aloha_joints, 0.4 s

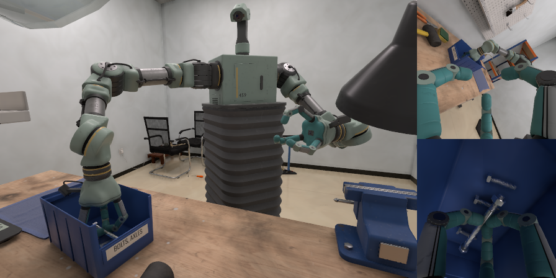R joints 88 75 -124 78 -100 65 35, 394 -592 24, 0 0 -100, -61 79 0, 2, tips 0 -14 131, 6 4 132, -5 4 132. L joints 42 14 -46 87 -78 59 -86, 483 -137 250, -9 -100 3, 0 3 100, 50, tips 0 33 134, 28 -16 134, -28 -16 134. Torso joints 494. Camera 933 -500 354, -92 33 -20, 34 94 -3
[0.731, 0.240, -0.806, 1.513, -1.367, 1.031, -1.494, 0.35, 0.000, 0.033, 0.134, 0.028, -0.016, 0.134, -0.028, -0.016, 0.134, 1.537, 1.306, -2.158, 1.358, -1.741, 1.127, 0.619, 0.01, 0.000, -0.014, 0.131, 0.006, 0.004, 0.132, -0.005, 0.004, 0.132, 0.494]

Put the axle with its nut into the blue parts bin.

[0.731, 0.240, -0.806, 1.513, -1.367, 1.031, -1.494, 0.35, 0.000, 0.033, 0.134, 0.028, -0.016, 0.134, -0.029, -0.017, 0.134, 1.496, 1.289, -2.152, 1.332, -1.714, 1.089, 0.619, 0.06, 0.000, 0.002, 0.120, -0.015, -0.008, 0.111, 0.015, -0.009, 0.110, 0.494]
